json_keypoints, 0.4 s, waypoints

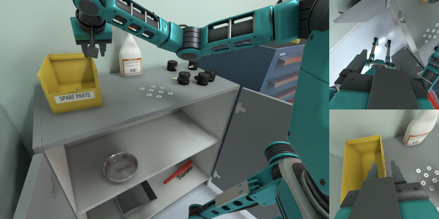R 629 -263 510, 44 -55 -71, -77 -63 1, 40. L 364 -2 672, 0 0 -100, -1 -100 0, 94. Camera 294 230 642, 15 -83 -53, -98 -20 5
{"right": {"points": [575.5, -197.5, 594.6, 651.8, -244.4, 509.4, 605.4, -282.3, 509.7]}, "left": {"points": [364.2, -1.6, 791.8, 364.0, -58.6, 671.8, 365.0, 55.3, 671.7]}}

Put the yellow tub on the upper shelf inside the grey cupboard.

{"right": {"points": [595.6, -207.2, 536.0, 671.0, -256.0, 451.0, 623.6, -292.4, 450.9]}, "left": {"points": [364.2, -1.7, 791.8, 363.9, -58.8, 671.8, 364.9, 55.2, 671.7]}}
